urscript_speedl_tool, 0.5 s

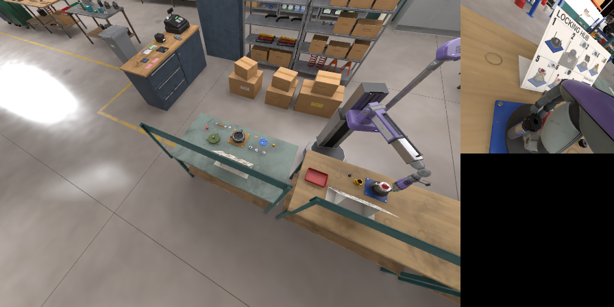R 1357 1482 371, 2 100 0, -86 1 -51, 31, tips 15 25 122, 24 71 123, 6 70 123, -9 31 79, -18 32 70. Base. Camera 1626, -8 88 47, 100 9 0

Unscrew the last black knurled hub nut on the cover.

speedl(in_tool([-0.001, 0.001, 0.000, -0.01, 0.00, 1.88]), a=5)
rq_move(193)
set_thumb([0.000, 0.011, 0.000])
set_index([0.000, -0.007, 0.000])
set_middle([0.000, -0.010, 0.000])
set_ring([0.000, 0.000, 0.000])
set_little([0.000, 0.000, 0.000])
set_base([0.000, 0.000, 0.000])
